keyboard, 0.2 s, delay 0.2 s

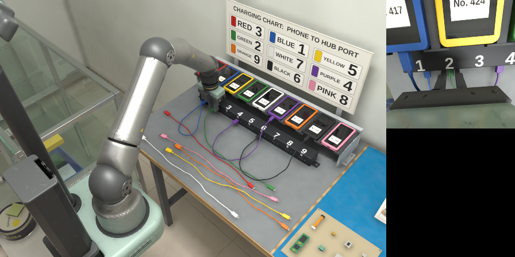R 13 1027 1143, 6 100 6, 70 0 -71, 20. Base. Camera 1879, -5 71 70, 100 7 0

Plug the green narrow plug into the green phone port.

> a3 r18 s5
